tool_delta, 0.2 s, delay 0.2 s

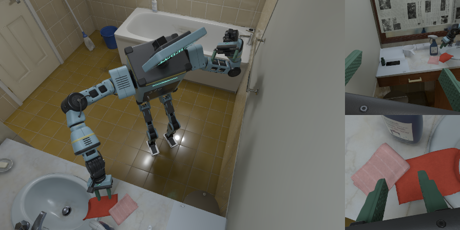R -349 1091 241, 8 86 -51, -99 0 -15, 44. L 284 726 887, -37 7 -93, -87 34 37, 110. Camera 2039, 0 82 57, 100 0 0

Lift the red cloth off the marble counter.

R495506507497497503500 L500500500
